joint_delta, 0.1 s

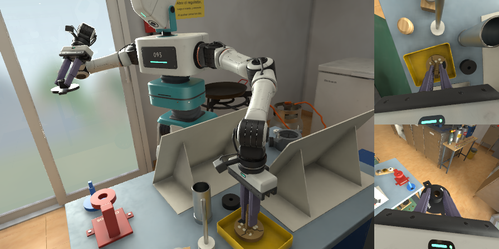R joints 71 50 -36 129 -116 99 47, 501 -196 373, 73 18 -66, 24 -97 0, 39. L joints 84 60 -100 48 -81 76 -40, 504 578 58, 0 -1 -100, -47 -88 1, 17. Torso joints 385. Base. Camera 988 761 574, -73 -55 -41, -57 82 -8

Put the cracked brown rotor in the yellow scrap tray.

R500500500500500500500492 L491497501495502492497495 B500500500
